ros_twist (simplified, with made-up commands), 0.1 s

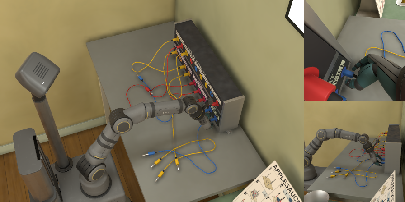R 664 46 63, 62 49 -61, -3 -77 -64, 18, tips 12 18 104, 13 61 105, 6 37 60. Base. Camera 36 -935 1580, 20 61 -77, 94 -34 -2

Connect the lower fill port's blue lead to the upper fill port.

twist: {linear: {x: -0.116, y: -0.004, z: 0.067}, angular: {x: -0.13, y: 0.23, z: 0.17}}
gripper: {position: 0.018}
thumb: {thumb_x: 0.000, thumb_y: 0.000, thumb_z: 0.000}
index: {index_x: 0.000, index_y: 0.000, index_z: 0.000}
middle: {middle_x: 0.000, middle_y: 0.000, middle_z: 0.000}
cmd_vel: {linear: {x: 0.000, y: 0.000}, angular: {z: 0.00}}
